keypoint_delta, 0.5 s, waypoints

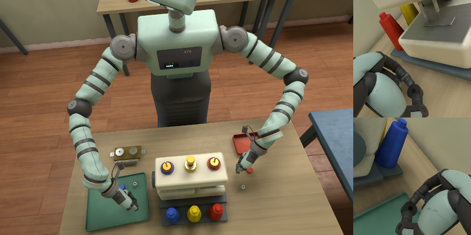R -212 832 159, 21 97 14, 56 0 -83, 7, tips 15 25 90, 15 51 92, 6 38 53. L 215 840 298, -23 97 11, 44 0 90, 7, tips 15 -25 90, 15 -51 92, 5 -38 52. Base. Camera 903, -5 83 55, 100 6 0

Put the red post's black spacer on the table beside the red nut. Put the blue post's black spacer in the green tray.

R499558500504501494496501505t500506498i501494497m500500500 L501555500497500493503500506t500495498i501506497m500500501 B500499500
